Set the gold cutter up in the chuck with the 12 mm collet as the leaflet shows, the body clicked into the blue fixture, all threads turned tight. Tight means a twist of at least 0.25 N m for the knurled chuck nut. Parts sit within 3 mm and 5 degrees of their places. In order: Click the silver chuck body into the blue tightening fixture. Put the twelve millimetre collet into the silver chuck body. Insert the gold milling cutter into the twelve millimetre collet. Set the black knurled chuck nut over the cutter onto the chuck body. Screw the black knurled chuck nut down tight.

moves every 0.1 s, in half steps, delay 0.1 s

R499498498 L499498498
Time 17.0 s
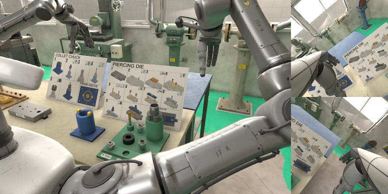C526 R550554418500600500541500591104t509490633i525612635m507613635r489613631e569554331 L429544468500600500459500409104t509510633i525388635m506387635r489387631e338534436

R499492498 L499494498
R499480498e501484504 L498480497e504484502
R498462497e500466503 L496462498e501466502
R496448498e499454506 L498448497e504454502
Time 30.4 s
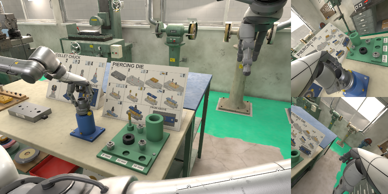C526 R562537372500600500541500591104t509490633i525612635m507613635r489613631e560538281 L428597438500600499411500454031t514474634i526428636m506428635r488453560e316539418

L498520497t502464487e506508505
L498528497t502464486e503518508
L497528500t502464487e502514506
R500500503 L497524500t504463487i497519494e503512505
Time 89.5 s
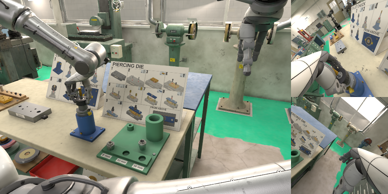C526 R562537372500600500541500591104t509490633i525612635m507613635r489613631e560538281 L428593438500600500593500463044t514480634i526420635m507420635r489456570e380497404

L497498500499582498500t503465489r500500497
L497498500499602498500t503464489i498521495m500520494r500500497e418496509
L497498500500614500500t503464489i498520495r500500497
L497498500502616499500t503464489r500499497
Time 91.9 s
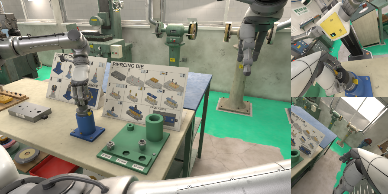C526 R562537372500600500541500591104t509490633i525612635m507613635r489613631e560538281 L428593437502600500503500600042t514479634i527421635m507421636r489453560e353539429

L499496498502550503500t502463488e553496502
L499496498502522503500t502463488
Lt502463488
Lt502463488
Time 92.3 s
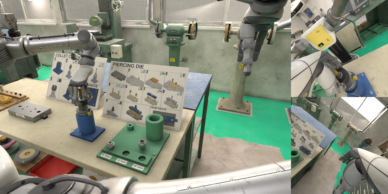C526 R562537372500600500541500591104t509490633i525612635m507613635r489613631e560538281 L428593437501600500524500597042t514479634i526421635m507421636r489453560e358538430

Lt502463488
L497496500500510500500t502463488
L497496500500518500500t502463488
L499496498500518500500t502463488
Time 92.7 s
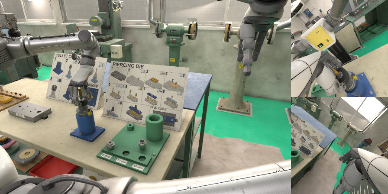C526 R562537372500600500541500591104t509490633i525612635m507613635r489613631e560538281 L428593437500600499529500596042t514479634i526421635m507421636r489453560e360538430

Lt502464488
Lt502464488
Lt502464489
Lt501464489
L499494498t501464489
L497492500500500500500t501464488
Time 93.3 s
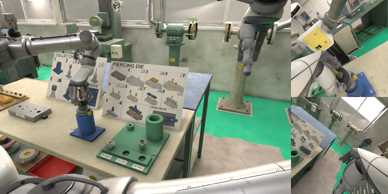C526 R562537372500600500541500591104t509490633i525612635m507613635r489613631e560538281 L428593437500600499532500595042t514479634i526421635m507421636r489453560e360539430

L497488500t501464488
L499484498t501464489
L499482498t501464489
Lt501464489
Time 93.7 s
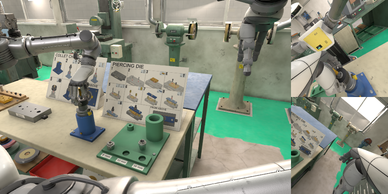C526 R562537372500600500541500591104t509490633i525612635m507613635r489613631e560539281 L428593437500600499531501595042t514479634i526421636m507421636r489453560e360539430

Lt504463488i497519495
Lt504463488
Lt503467491i498518496m500518494
L499488498502502499500t501484497i500508498m500508497
L499494498502500499500t500501500i501500500m500501500
L499496498m500500499
Lt500501500i499500500m500499500
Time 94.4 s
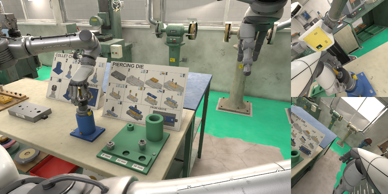C526 R562537372500600500541500591104t509490633i525612635m507613635r489613631e560538281 L428593438500600500530500595045t513480634i527419636m506419636r489453560e360539430

L497500500i499500500
L497500500t500501500i499498500m500498500
L496486498500498500500t499505499i500495499m500495499r500501502
L496466498500496500500t499508499i500491499m500491499r500502505e505478494
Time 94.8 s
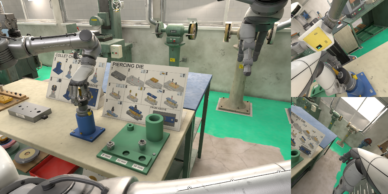C526 R562537372500600500541500591104t509490633i525612635m507613635r489613631e560538281 L428592438500600500530500595050t513483634i526416636m506417636r489453560e360538430

L496440498500490500500t499508500i500490500m500491500r500501505
L496416498500484500500t499508500i500490500m500491500r500501506
L492406489500480500500t499508500i500491500m500491500r500501506
L484404474500478500500t498509500i500490500m500490500e482452481
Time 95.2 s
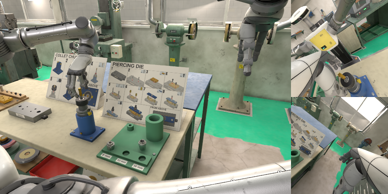C526 R562537372500600500541500591104t509490633i525612635m507613635r489613631e560538281 L428576437500600500521500598072t512493634i526404635m507405636r489455568e359530427

L477414457500478500500t498510500i499490500m500489500r500501503e469450478
L470424445500480500500t498511500i499493501m500489500r500501502e458456476
L472446447500486500500t498511499i500491499m500489499e462470481
L477466457498492501500e471482487
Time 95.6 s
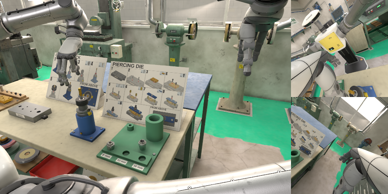C526 R562537372500600500541500591104t509490633i525612635m507613635r489613631e560538281 L423561427500600501507499600099t509506633i525392636m507391636r489456571e350521422

L485482476497496500500m500496500
hold
hold
hold
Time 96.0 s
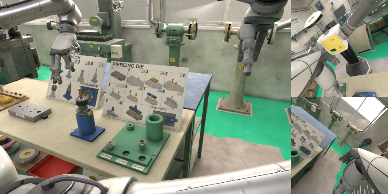C526 R562537372500600500541500591104t509490633i525612635m507613635r489613631e560538281 L422559424500600500505500600104t509510633i526388635m507387636r489457571e347519421

hold
hold
hold
hold
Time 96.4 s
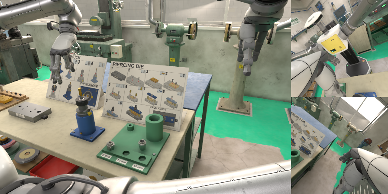C526 R562537372500600500541500591104t509490633i525612635m507613635r489613631e560538281 L422559424500600500505500600104t509510633i526388635m507387636r489457571e347520421

hold
hold
hold
hold
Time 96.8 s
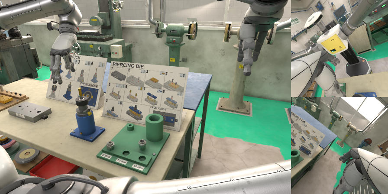C526 R562537372500600500541500591104t509490633i525612635m507613635r489613631e560538281 L422559424500600500505500600104t509510633i526388635m507387636r489457571e347520421

hold
hold
hold
hold
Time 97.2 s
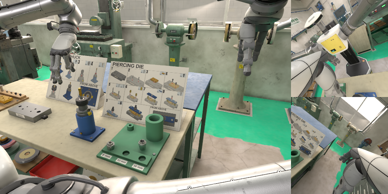C526 R562537372500600500541500591104t509490633i525612635m507613635r489613631e560538281 L422559424500600500505500600104t509510633i526388635m507387636r489457571e347520421

done
